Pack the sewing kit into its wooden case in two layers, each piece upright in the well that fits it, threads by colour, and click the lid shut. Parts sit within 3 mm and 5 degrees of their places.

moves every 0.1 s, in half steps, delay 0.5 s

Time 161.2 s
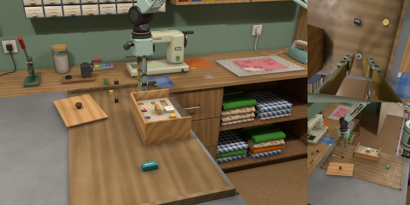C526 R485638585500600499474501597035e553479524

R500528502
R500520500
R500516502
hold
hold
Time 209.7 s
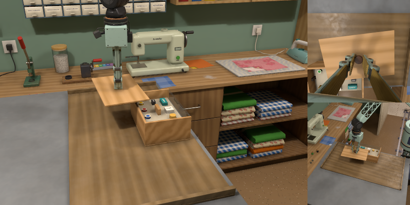C526 R466612530498600503490497599028e548452485

R557510483
R534520491499504494500
R512524498
R502518498
R500510500
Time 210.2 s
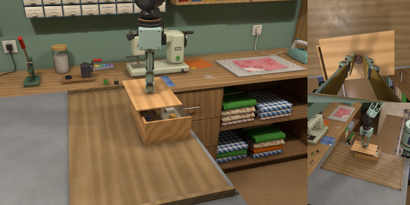C526 R498612520499600503498497600028e563435481

R500502500
R500498500
hold
hold
R498498498
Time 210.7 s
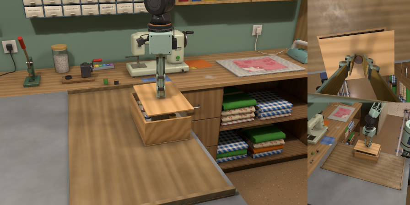C526 R506616518502600502500498600028e563435482

R497500493
R495500491
R493500491500498500500
R495498493
R495498493
R495500493
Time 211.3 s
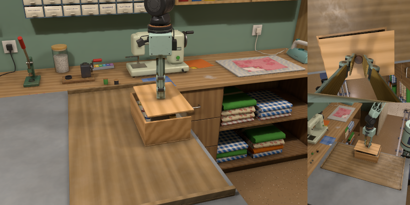C526 R506617518502600502500498600028e563435482

R495500493
R495500493
R495498491
R497500493
R498504498
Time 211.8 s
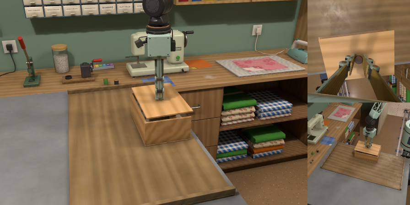C526 R505617516502600502499498600028e562435481

R498504498
R497502495
R499502496498500502500
R500504498
R502506502495500503500
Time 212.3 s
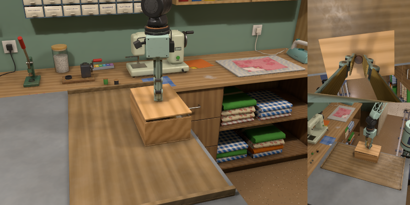C526 R504617514502600502499498600028e561436479

R502506502
R502504502498500502500
R500500500500500502500
hold
hold
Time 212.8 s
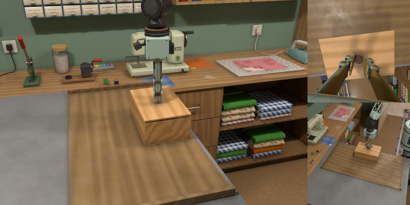C526 R503619513501600501499499600028e560436480

R500504500
R500510500
R500512500
R500516500
hold
